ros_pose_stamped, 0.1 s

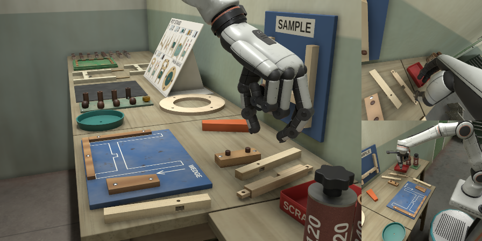R 713 76 125, -1 -1 -100, 63 -78 0, 39, tips 22 35 176, 33 96 178, 9 95 177, -14 57 93, -30 55 84. Base. Camera 394 -496 362, 23 91 -33, 97 -26 -2
pose: {position: {x: 0.7129, y: 0.0763, z: 0.1248}, orientation: {x: 0.943, y: 0.332, z: -0.007, w: 0.004}}
gripper: {position: 0.0393}
thumb: {thumb_x: 0.0215, thumb_y: 0.0351, thumb_z: 0.1763}
index: {index_x: 0.0335, index_y: 0.0961, index_z: 0.1778}
middle: {middle_x: 0.0086, middle_y: 0.0952, middle_z: 0.1774}
ring: {ring_x: -0.0142, ring_y: 0.0575, ring_z: 0.0931}
little: {little_x: -0.0304, little_y: 0.0554, little_z: 0.0841}
base: {forward: 0.0000, left: 0.0000, turn_left: 0.000}

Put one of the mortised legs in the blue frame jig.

pose: {position: {x: 0.7448, y: 0.1173, z: 0.0981}, orientation: {x: 0.963, y: 0.271, z: -0.002, w: 0.001}}
gripper: {position: 0.0241}
thumb: {thumb_x: 0.0221, thumb_y: 0.0441, thumb_z: 0.1747}
index: {index_x: 0.0329, index_y: 0.0928, index_z: 0.1771}
middle: {middle_x: 0.0086, middle_y: 0.0923, middle_z: 0.1763}
ring: {ring_x: -0.0143, ring_y: 0.0576, ring_z: 0.0923}
little: {little_x: -0.0297, little_y: 0.0559, little_z: 0.0831}
base: {forward: 0.0000, left: -0.0002, turn_left: 0.000}
